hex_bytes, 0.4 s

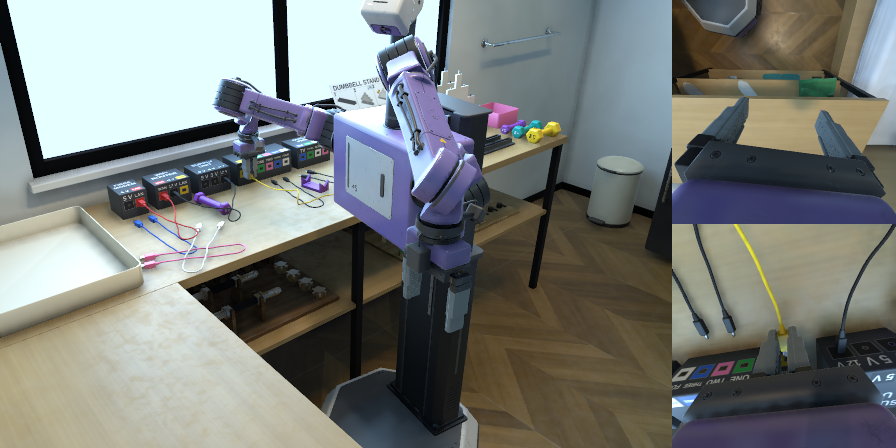R -291 746 1870, -3 100 3, -76 0 -65, 15. L 151 523 763, 0 100 0, 51 0 -86, 94. Base. Camera 801, 0 45 89, 100 0 0

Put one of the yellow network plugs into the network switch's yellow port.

7947FB8098147DE7FEFFF800800800800800800000800800800
